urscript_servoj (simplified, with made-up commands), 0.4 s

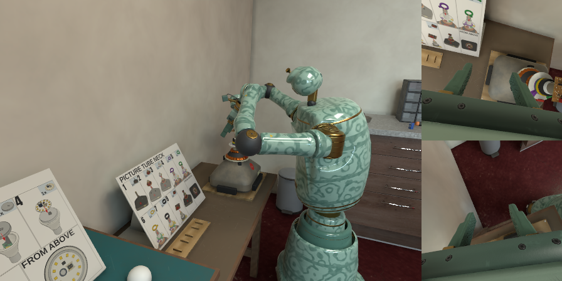R joints 140 57 -121 118 -135 144 115, 417 -364 234, -24 -44 -87, -88 47 0, 60. L joints 106 24 -60 118 128 -139 -56, 500 60 333, 48 -15 -86, -27 -96 1, 68. Torso joints 199. Base. Camera 431 1243 665, 11 -95 -30, -99 -12 0
right: servoj([2.4366, 0.9982, -2.1059, 2.0640, -2.3528, 2.5090, 2.0146])
right: rq_move(116)
left: servoj([1.8553, 0.4209, -1.0400, 2.0583, 2.2367, -2.4241, -0.9828])
left: rq_move(98)
set_torso([0.199])
set_base([0.000, 0.000, 0.0000])

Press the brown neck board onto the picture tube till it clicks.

right: servoj([2.4328, 0.9974, -2.1061, 2.0626, -2.3534, 2.5070, 2.0159])
left: servoj([1.7859, 0.5006, -0.9824, 2.0653, 2.2230, -2.4469, -1.0724])
